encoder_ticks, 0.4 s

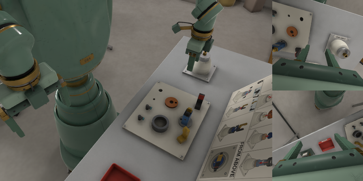R joints 111 64 -102 135 128 -105 103, 348 -250 226, 0 0 -100, 0 100 0, 110. L joints 73 58 -78 113 109 -106 101, 430 281 114, 0 1 -100, -23 97 1, 54. Torso joints 336. Base. Camera 703 -303 635, -47 48 -74, 71 70 0
3312,2778,893,3584,3506,856,3220,110,2882,2714,1158,3335,3286,840,3194,54,336,0,0,2048

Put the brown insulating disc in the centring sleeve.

3312,2779,893,3584,3505,857,3219,110,2871,2526,1111,3267,3218,849,3311,67,336,0,0,2048
